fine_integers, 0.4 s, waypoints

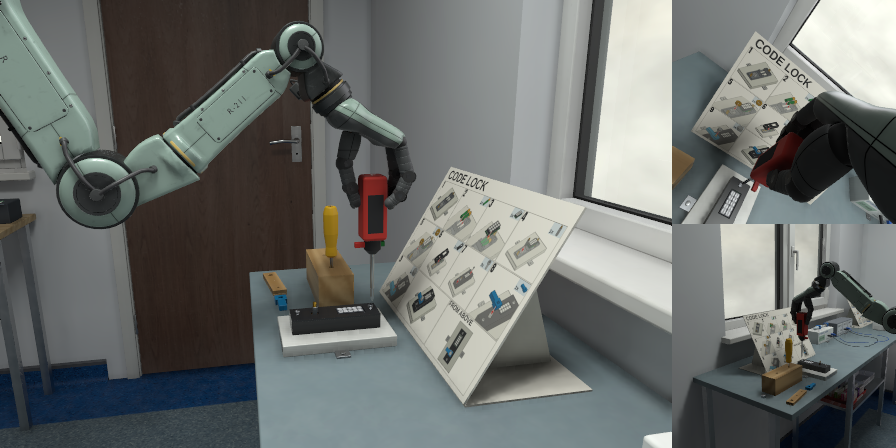R 650 -108 243, 0 0 -100, 95 -32 0, 36, tips 20 29 148, 28 83 150, 5 84 150, -16 76 146. Base. Camera 193 -800 398, 47 85 -24, 87 -49 -1
64958,-10833,24273,-25483,-18307,17,3554,1979,2853,14829,2761,8283,15030,494,8351,15032,-1595,7583,14569,0,0,0

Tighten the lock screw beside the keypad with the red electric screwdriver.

64942,-10849,23724,-25524,-18295,0,2112,2357,6511,13535,2676,5709,14225,600,7032,14589,-1598,7631,14572,39,0,1
